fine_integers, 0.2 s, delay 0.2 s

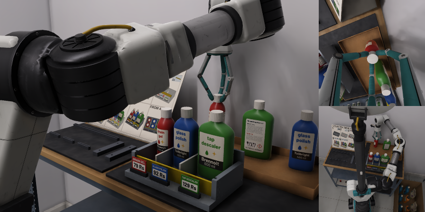R 705 -257 984, 0 0 -100, 38 -92 0, 25, tips 0 -16 198, 17 9 199, -18 10 199. Base. Camera -334 -478 1232, 89 37 -26, 38 -92 0
70537,-25714,98392,30760,6138,-5,2481,0,-1627,19815,1694,901,19929,-1826,1030,19913,0,0,0

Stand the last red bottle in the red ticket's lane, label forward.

65748,-23520,106611,30124,8877,-4,967,0,69,19214,-1106,-599,18729,874,-370,18813,8,0,-1
